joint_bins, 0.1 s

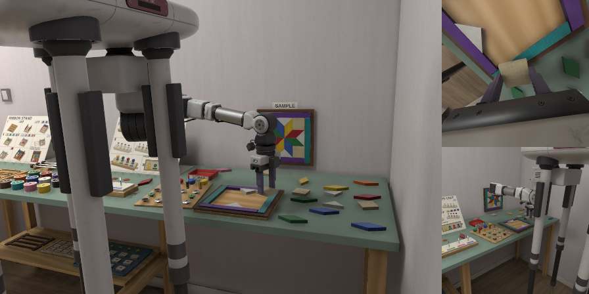R joints -17 92 98 123 92 82 6, 529 -281 84, 0 -1 -100, 92 -38 0, 53. Torso joints 669. Base. Camera -584 -583 479, 90 38 -21, 38 -93 -4

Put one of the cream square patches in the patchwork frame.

113 129 129 139 129 127 119 113 128 128 128 128
